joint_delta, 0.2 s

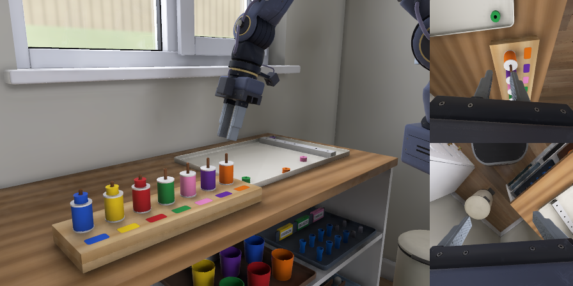R joints -45 27 -9 101 -13 64 43, 377 -10 292, 0 0 -100, 0 100 0, 110. L joints 30 20 -35 112 -27 26 78, 209 579 136, -13 26 -96, -90 -43 1, 31. Torso joints 541. Base. Camera -527 665 289, 97 -8 -23, -8 -100 0

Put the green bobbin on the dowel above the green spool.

L430543485515510493607500 B500500500
